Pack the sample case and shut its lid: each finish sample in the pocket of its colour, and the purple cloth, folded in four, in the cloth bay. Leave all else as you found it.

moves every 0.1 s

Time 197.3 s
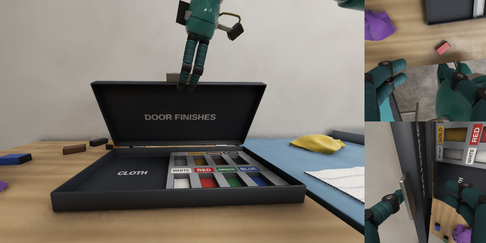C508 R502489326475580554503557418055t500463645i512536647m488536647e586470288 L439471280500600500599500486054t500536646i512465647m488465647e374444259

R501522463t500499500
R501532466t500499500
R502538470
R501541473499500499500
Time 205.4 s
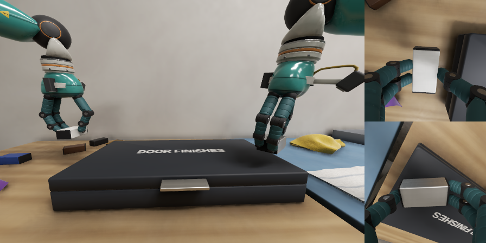C508 R549522310490599512425501434064t500458645i512539647m488539646e616485269 L422521333499599511600500508031t500524645i512476646m488476646e376458271

R500500447499483500500 L498500451499503500500
R500502448499483501500 L498500454499503500500
R501511451499483501500 L499500471
R501521458500482501500 L500500490
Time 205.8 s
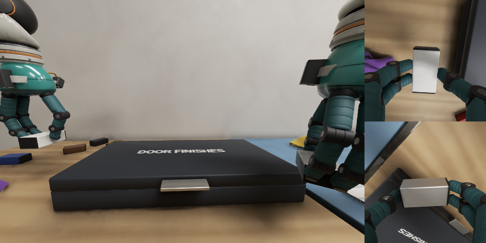C508 R549525288487599510444501417064t500458645i512539647m488539647e624485259 L421521317500599511600500504031t500524645i512476646m488476646e370455258

R500536475500482501500
R500545491500483501500
R500538498499489501500e501526489
R500525499
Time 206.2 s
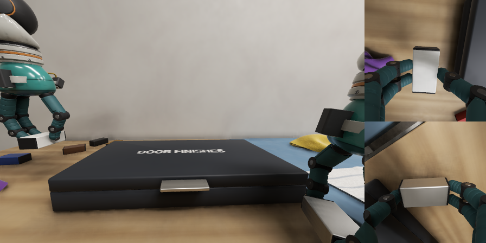C508 R549541284484599506462500408064t500458645i512539647m488539647e627495252 L421521317500599510600500504031t500524645i512476646m488476646e370455258

R500518500
R500517500t500505500i500496500m500496500
R501510500t500502500i500499500m500499500
R500503500t500499500i500501500m500501500
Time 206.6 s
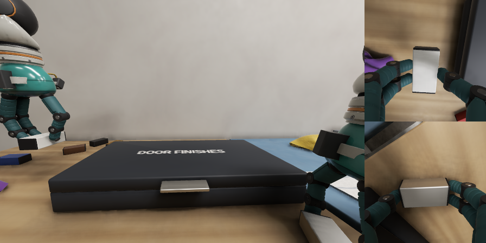C508 R549547284484599506462500408065t500458645i512540647m488540647e627499251 L421521317500599510600500504031t500524645i512476646m488476646e370455258

R500501500t500498500i500502500m500502500
Rt500497500i500503500m500503500
Rt500496500i500505500m500504500
Rt500495500i500507500m500507500
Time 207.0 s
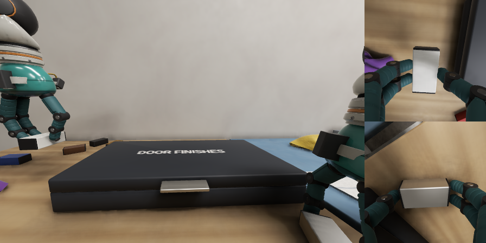C508 R549547284484599506461500408072t500454645i512544647m488543647e627499251 L421521317500599510600500504031t500524645i512476646m488476646e370455258

Ri500505500
hold
Rm500501500
R500497500
R500487500
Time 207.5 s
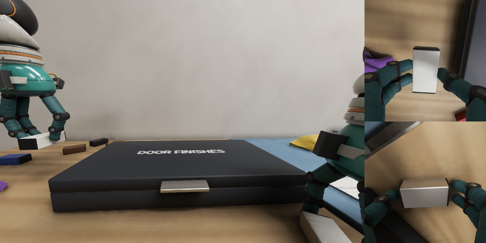C508 R549547283484599506461500408079t500451645i512547647m488548647e627499251 L421521317500599510600500504031t500524645i512476646m488476646e370455258

R500475500
R500470500
R500472500
R500482500
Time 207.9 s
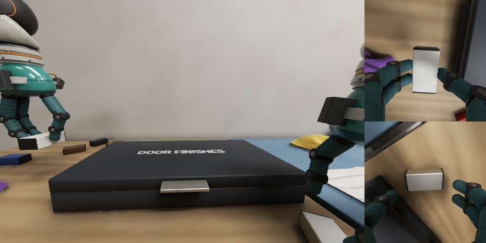C508 R549535284484599507461500408079t500451645i512548647m488548647e627493253 L421521317500599510600500504031t500524645i512476646m488476646e370455258

hold
hold
hold
R480497505508494501500t500509500i500492500m500492500
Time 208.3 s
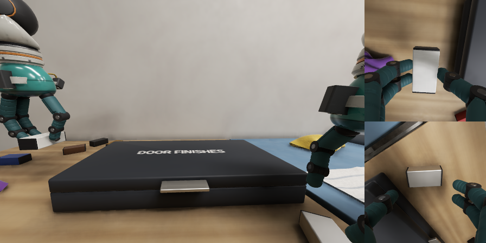C508 R549534284484599507461500408079t500451645i512548647m488548647e627492254 L421521317500599510600500504031t500524645i512476646m488476646e370455258

R460493509515488501500t500512500i500489500m500488500
R450491511518486500500t500511500i500489500m500488500 L499500500
R451492511519487500500t500502500i500498500m500498500
R451492511519487499500t500513498i500490499m500490499
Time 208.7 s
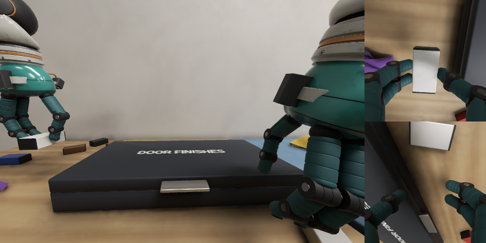C508 R530530288480594527479523405058t500462646i512537647m488537647e613496268 L421521317500599510600500504031t500524645i512476646m488476646e370455258

R452492510519487498500t500502500i500498500m500498500
R452493511519487497500t500513497i500489498m500488498e454498532
R454496511518487497500t500498501i500499500m500501500e456497526
R466507509514491497500t500497501i500501500m500501500e468504515
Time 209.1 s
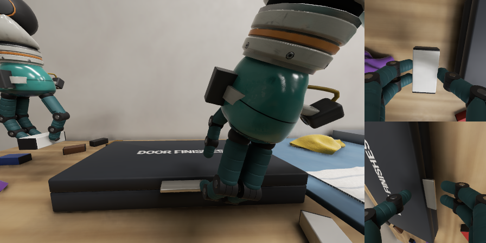C508 R509527293477585548498549413041t500472644i512530646m488529646e594496282 L421521317500599510600500504031t500524645i512476646m488476646e370455258

R479519506509495498500m500504501e482513505
R490525506e495515498
R497524508501499500500
R500514514
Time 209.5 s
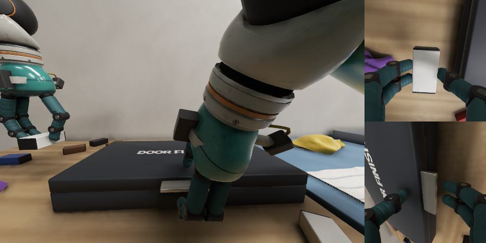C508 R503536297476581553503556417049t500466646i512533646m488533647e589502283 L421521317500599510600500504031t500524645i512476646m488476646e370455258

R501503517
R500490512500500501500
R500479505
R500465504
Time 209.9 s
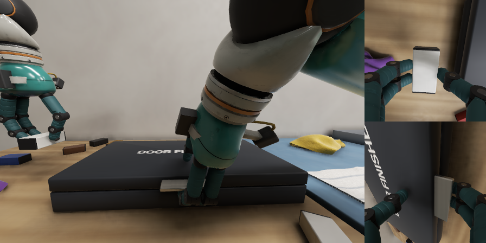C508 R503533302475581553503556417051t500466646i512533646m488535647e590500283 L421521317500599510600500504031t500524645i512476646m488476646e370455258

R499454507
R499452510m500496499e496466509
R499454514
R499454519m500496499
